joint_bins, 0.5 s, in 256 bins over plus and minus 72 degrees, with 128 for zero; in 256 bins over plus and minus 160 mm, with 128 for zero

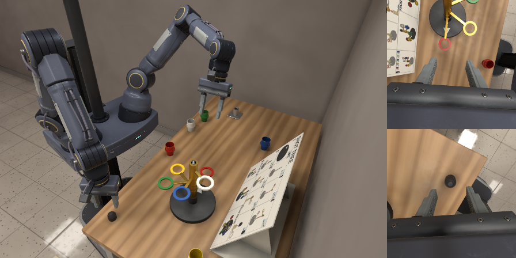R joints -28 33 -42 115 3 37 39, 406 -250 92, 0 0 -100, -76 -65 0, 54. L joints 28 27 49 84 -23 73 -52, 503 165 299, 10 -34 -94, -96 -28 0, 54. Torso joints 580. Base. Camera 956 -454 816, -51 60 -61, 75 66 2

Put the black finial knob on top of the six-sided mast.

132 133 131 129 130 121 125 125 132 108 119 130 126 144 145 125 128 128 128 128
